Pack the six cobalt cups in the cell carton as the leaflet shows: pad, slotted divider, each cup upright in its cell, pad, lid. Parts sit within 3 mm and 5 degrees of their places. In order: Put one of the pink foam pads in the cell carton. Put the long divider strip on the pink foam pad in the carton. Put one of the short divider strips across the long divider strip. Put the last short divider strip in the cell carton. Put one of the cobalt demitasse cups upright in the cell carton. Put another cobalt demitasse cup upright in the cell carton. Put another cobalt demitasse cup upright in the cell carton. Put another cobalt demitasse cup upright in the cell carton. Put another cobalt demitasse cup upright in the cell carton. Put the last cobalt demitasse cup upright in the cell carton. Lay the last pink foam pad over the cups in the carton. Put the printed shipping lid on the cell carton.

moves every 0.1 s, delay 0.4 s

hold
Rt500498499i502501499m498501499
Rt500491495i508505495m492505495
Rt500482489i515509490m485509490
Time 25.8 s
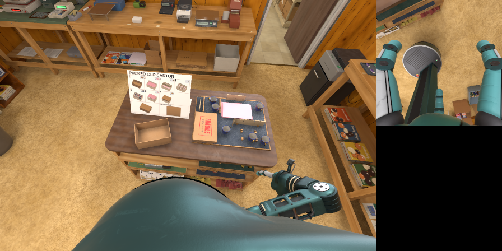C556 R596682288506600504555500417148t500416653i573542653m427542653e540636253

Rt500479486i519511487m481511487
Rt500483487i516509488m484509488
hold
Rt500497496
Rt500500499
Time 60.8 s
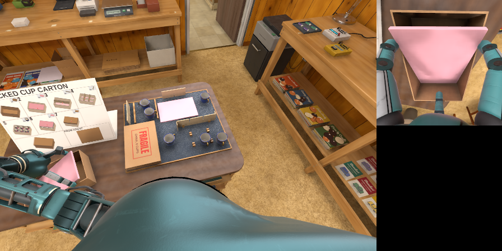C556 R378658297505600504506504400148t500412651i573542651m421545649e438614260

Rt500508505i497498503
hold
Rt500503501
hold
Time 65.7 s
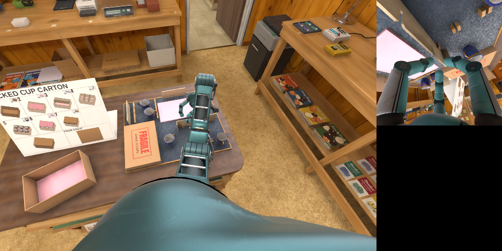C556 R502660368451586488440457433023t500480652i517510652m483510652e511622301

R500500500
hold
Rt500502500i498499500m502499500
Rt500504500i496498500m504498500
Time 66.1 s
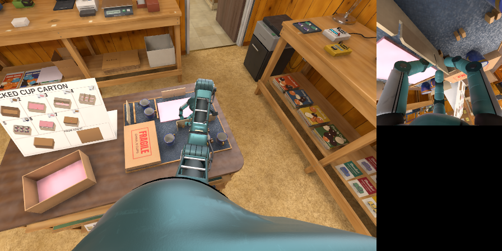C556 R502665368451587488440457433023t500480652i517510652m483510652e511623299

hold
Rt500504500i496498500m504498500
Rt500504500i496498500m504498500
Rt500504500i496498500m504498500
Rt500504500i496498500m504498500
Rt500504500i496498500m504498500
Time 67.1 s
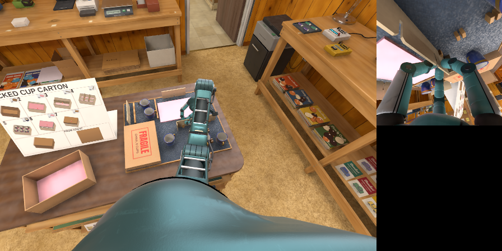C556 R502665368451587488440457433008t500488652i511506653m490506653e511623299

Rt500502498i494497497m505497497
Rt500505496i489494495m509495495
Rt500507495i486492493m513493493
hold
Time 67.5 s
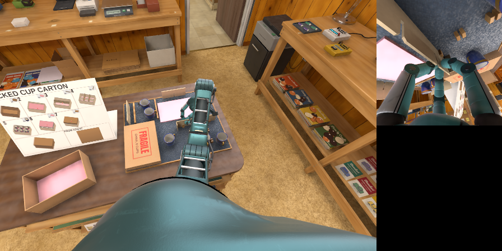C556 R502665368451587488440457433005t500491653i511507653m491505653e511623299

Rt500505497i490494495m507496496
hold
hold
R497486499501500499500
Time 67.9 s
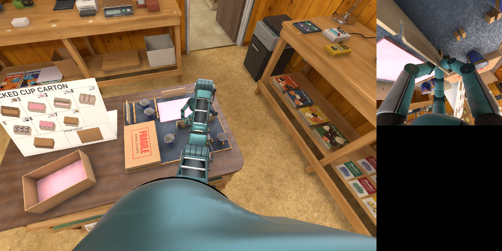C556 R502665368451587488440457433001t500492652i510506653m493504652e511623299

R492473498503500498500
R479472494508501495500
R467478491513501493500t500506497i489494494m508495495
R459481489516501492500t500507497i488493494m509495495
R457482487516501492500t500508496i487493493m510494494
R454484486516501493500
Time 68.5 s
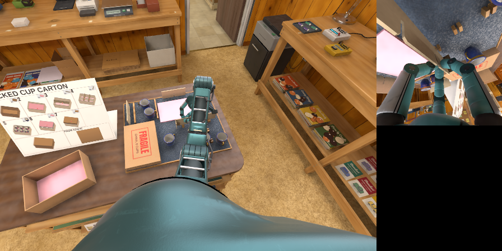C556 R501661368452587489439458432001t500492652i510506653m493504652e510624299

R452485485516501495500
R452486483516500497500
R451487482515499498500
R451488481514499499500
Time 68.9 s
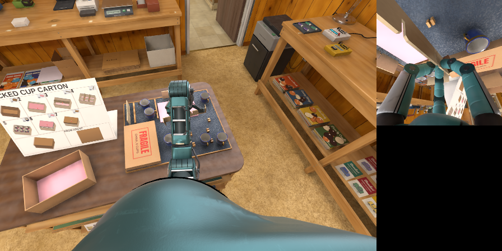C556 R485650364463592511434483427001t500492652i510506653m493504652e499631290

R452490480513499500500t500505497i491495495m507496496
R452492479511499501500
R452493478509498502500
R453493478507497503500
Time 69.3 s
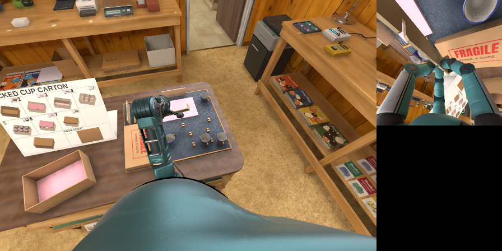C556 R464644357469589534433505426001t500492652i510506653m494504652e489637278

R454494477504497504500
R454495476500496504500
R454495475497495504500
R455496474493494504500
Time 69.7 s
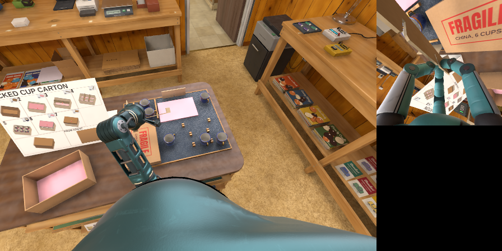C556 R443640348468581548434517427001t500492652i510506653m493504652e482639268

R455496473490494503500
R456497472488493502500
R457498472487493502500
R458499471486493501500t500506497i489494494m508495495
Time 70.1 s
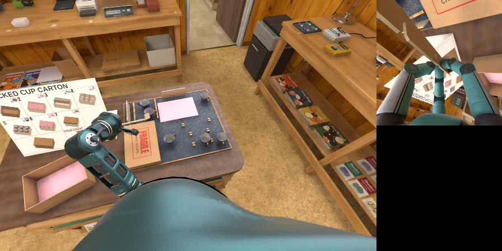C556 R423637337461579548438515423001t500492652i510506653m493504652e474637265

R458500470485493500500t500507497i488493494m509495495
R458501468485493500500t500508496i487493493m510494494
R459502468486494499500
R461504467486494497500
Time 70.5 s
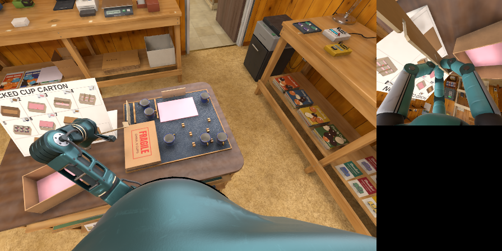C556 R404636325454583530445500417001t500492652i510506653m493504652e463632267

R462506466486493497500
R462508465487493496500
R464509466487494495500
R470508471489495496500
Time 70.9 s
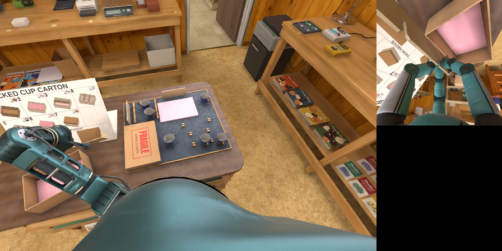C556 R387637312453588510452484414001t500492652i510506653m494504652e451623268

R477506478492496497500
R488503488496498499500
R497501496
Rt500506497i489494494m509495495
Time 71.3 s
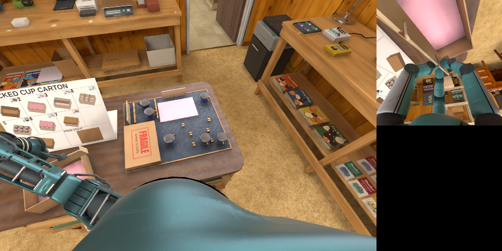C556 R369641294460590485459468415001t500492652i510506653m494504652e440613267

Rt500505497i491495494m507496496
R500501500
R499506500498498499500i491495495
R499511500497496498500
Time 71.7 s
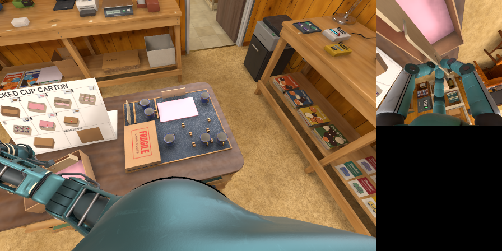C556 R363642288463590477461462416001t500492652i510506653m494504652e436608266

R499511500498497499500
R500510500
R500509499
R499508499
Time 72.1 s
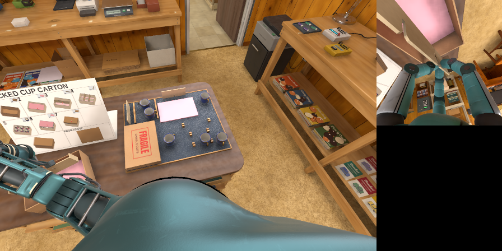C556 R363644288464590475462462416001t500492652i510506653m493504652e436608267

R499506500499499501500
R501506501498500502500
R502507501498500503500
R502508501498500503500
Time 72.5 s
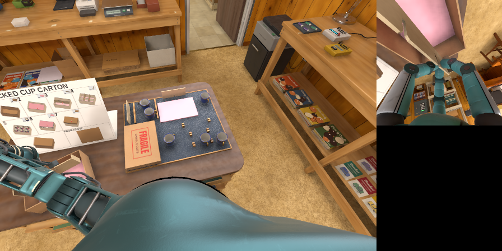C556 R362648288465590473464460416001t500492652i510506653m493504652e436608267

R502509501498500502500
R501510501499500502500
R500512500
R500512500
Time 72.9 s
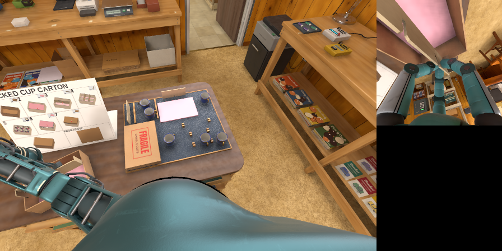C556 R362651288463588471465458416001t500492652i510506653m493504652e438610267

R500511500
R500511500
R500510500
R501510500
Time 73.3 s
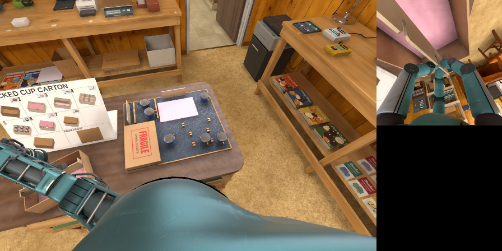C556 R363656288461587469467455417001t500492652i510506653m493504652e440612267

R500510500
R500510500
hold
hold
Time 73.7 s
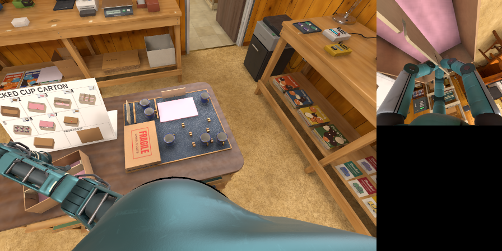C556 R363660288461587469467455417001t500492652i510506653m493504652e440613267

hold
Rt500503498i492495496m505497497
Rt500498500i498499498m499500499
Rt500491500i504502499m492504500
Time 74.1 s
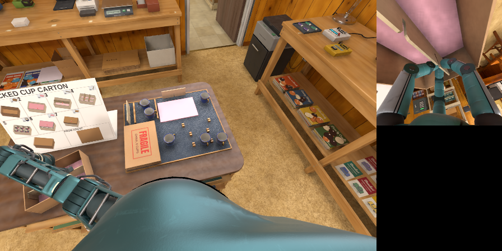C556 R363664288461587469467455417001t500492652i510506653m493504652e441614267

Rt500489501i507504500m490506501
Rt500489501i507504500m490506501
Rt500495500i505503500m494503501
Rt500499500i502501500
hold
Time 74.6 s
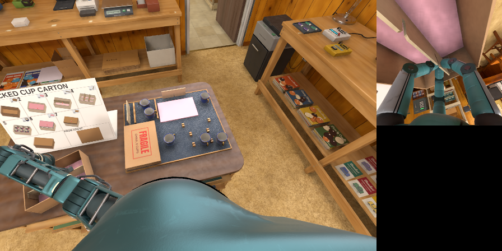C556 R363664288461587469467455417005t500490652i511506652m492505651e441614267

hold
Ri499500500
hold
hold
R500487500t500502499i498499499m502499499
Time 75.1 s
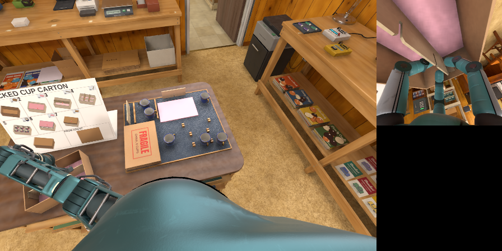C556 R363664288461587469467455417023t500480652i517510652m483510652e441614267

R501473501t500505498i494497497m506496497
R503466505502501500500t500502499i498499499m502499499
R506465511504502501500t500503499i496498498m504497498
R512467524509504502500t500505498i493496497m506496497
R519472536513506502500t500506498m507496497
R524476541515507502500t500497502i504502503m496502503
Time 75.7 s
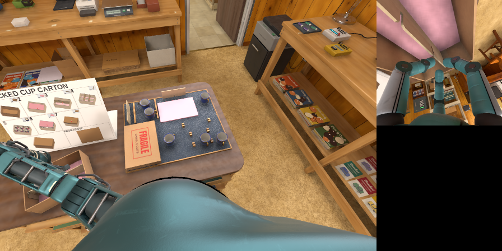C556 R363658288460587469467455417019t500482652i515509651m485509651e440613267

R525478542515507503500
R525480543515507503500
R526481543515507502500
R527482543515507502500t500499500
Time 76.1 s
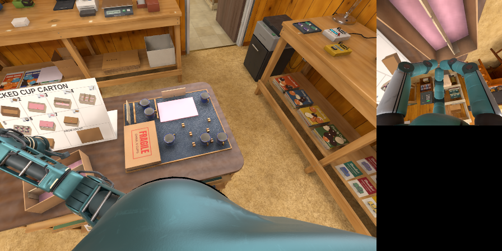C556 R369643301456589486461468414004t500488650i508505648m492505648e442614269

R528484542514507501500
R529486542513507501500
R530487542513507501500
R531488542512506500500
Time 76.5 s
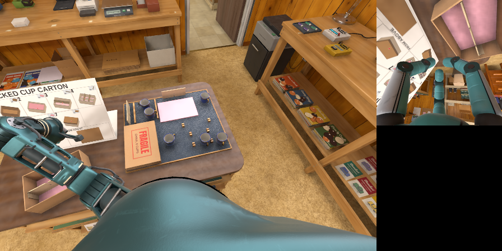C556 R379635318453588508454483413018t500482653i515509653m485509653e447618272

R531488542511506500500
R533489542509506499500
R534490541507506498500
R534490540505506498500
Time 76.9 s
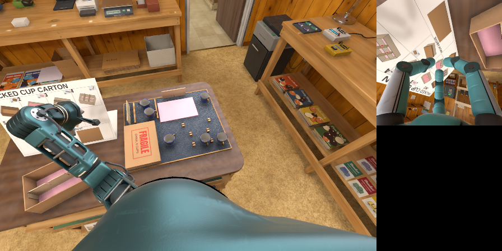C556 R392629337453583530446500416019t500482652i515509653m485509653e453621276

R535491540502505497500
R536492540500504496500
R537492540498504496500
R538493539496504496500
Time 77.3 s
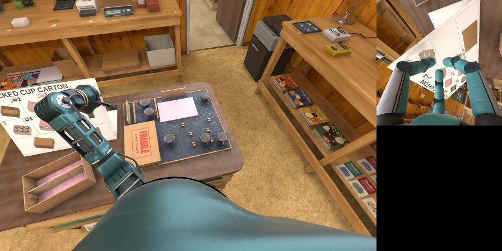C556 R408623358458578546438512423019t500482652i515509653m485509653e458622282

R539493538495504496500
R540494537495504496500
R540496536495504497500
R541497536495503498500
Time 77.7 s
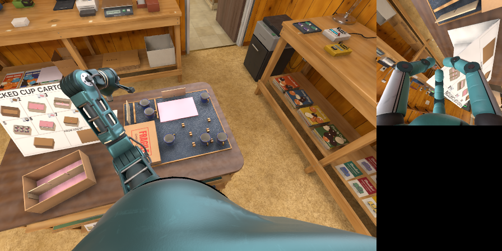C556 R424620375465581547434515426019t500482652i515509653m485509653e463617292

R542498535494503498500
R544500535494503498500
R544502533494503499500
R544503532495503500500
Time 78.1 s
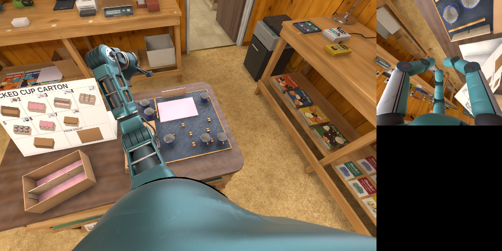C556 R441618392472586542431512429019t500482652i515509653m485509653e469608305

R543504531495503500500
R538504526496502501500
R529503520497502501500
R516502511
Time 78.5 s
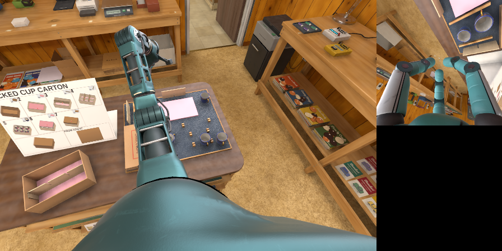C556 R458618405475590535428507431019t500482652i515509653m485509653e478597316

hold
hold
hold
hold
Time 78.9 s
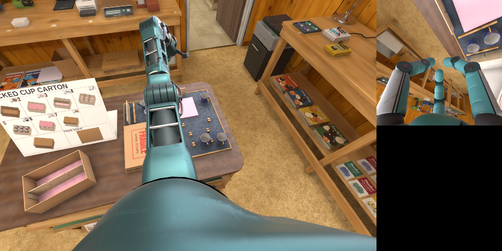C556 R475620416476593529426501433019t500482652i515509653m485509653e487582324

R500504500e500502501
R500510500e500508501
R500517500e500515500
R500522500e500519501
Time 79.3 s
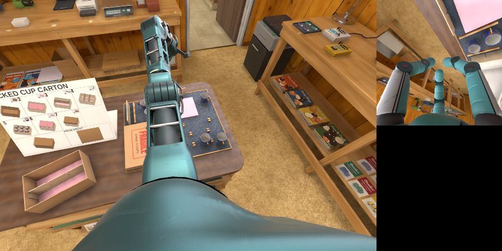C556 R475620417476592530426502433019t500482652i515509653m485509653e488581325

R500520501e500518500
R500518500e500518501
R500516500e500517501
R500517500e500517501
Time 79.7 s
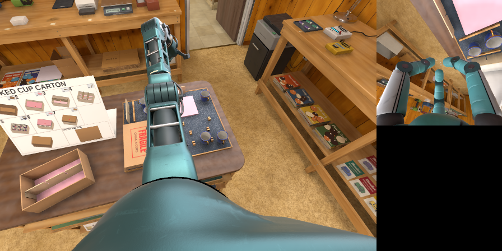C556 R475622417476592529426502433019t500482652i515509653m485509653e488581324

R500518500e500518501
R500518500e500518500
R500517500e500517500
R500515500e500516501
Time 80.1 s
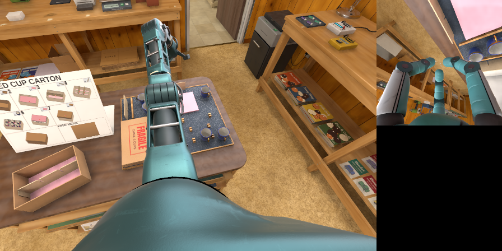C556 R475622417476592530426502433019t500482652i515509653m485509653e488581324

R500516500e500517501
R500518500e500519500
R500520500e500519500
R500518500e500518500
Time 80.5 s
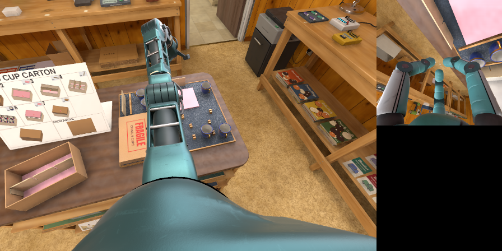C556 R475622417476592530426502433019t500482652i515509653m485509653e488581324

R500515500e500517501
R500510499e499515502
hold
R500500500
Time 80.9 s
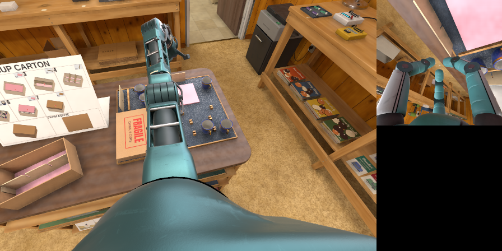C556 R475622417476592530426502433019t500482652i515509653m485509653e488581324

R500500500
hold
hold
R500511500499500500500
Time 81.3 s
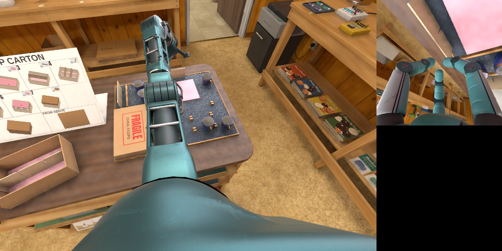C556 R475620417476592530426502433019t500482652i515509653m485509653e488581324

R501520499
R501520499
R500516500
R500515500
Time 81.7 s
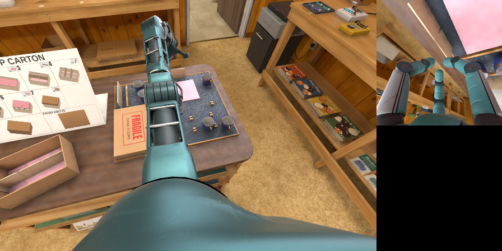C556 R475621417476592530426502433019t500482652i515509653m485509653e488581324

R500514500
R500508500
hold
hold
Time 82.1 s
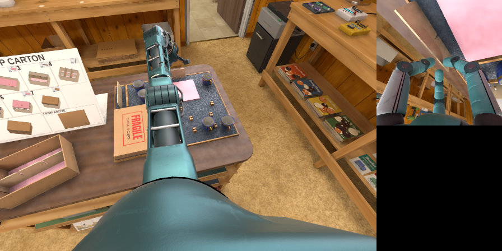C556 R475629417476593529426501433019t500482652i515509653m485509653e488583324

R500500500t500503500i497498500m503498500
Rt500505500i495497500m505497500
Rt500505500
Rt500505500i495497500m505497500
Rt500505500i495497500m505497500
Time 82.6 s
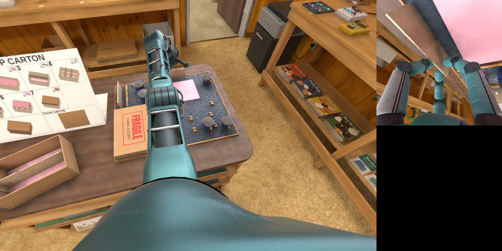C556 R475632417476593529426501433019t500482652i515509653m485509653e488585324

Rt500505500i497498500m505497500
Rt500505500i499500499m506497499
Rt500506500
Rt500503498i494497497m505497497
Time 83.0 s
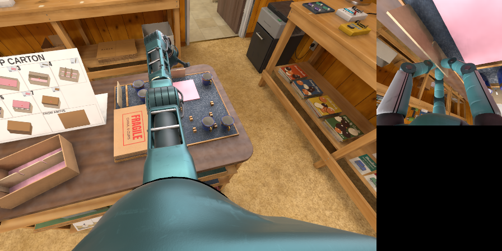C556 R475632417476593529426501433008t500488653i511506653m490506653e488585323

Rt500505496i489494495m508495495
Rt500508494i485491492m512493492
Rm512493492
hold
